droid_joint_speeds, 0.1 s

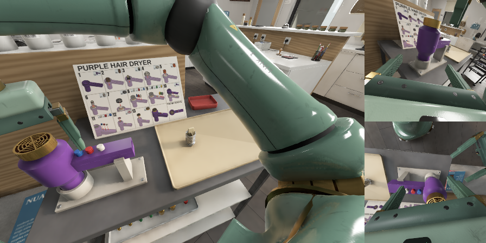R joints 136 5 -94 86 -96 112 -133, 455 36 218, 0 0 -100, 6 100 0, 107. L joints 19 61 -11 125 137 -40 128, 478 175 112, 39 -92 -8, -92 -39 0, 110. Torso joints 205. Base. Head -42 39. Camera 191 -57 409, 58 -52 -62, -67 -75 0

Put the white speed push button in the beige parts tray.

[0.07, 0.01, 0.01, -0.07, 0.01, 0.10, 0.52, 0.07, 0.38, -0.26, -0.63, -0.10, -0.62, 0.28, 0.13, 0.00, 0.000, 0.000, 0.000, 0.00, 0.00, 0.00]
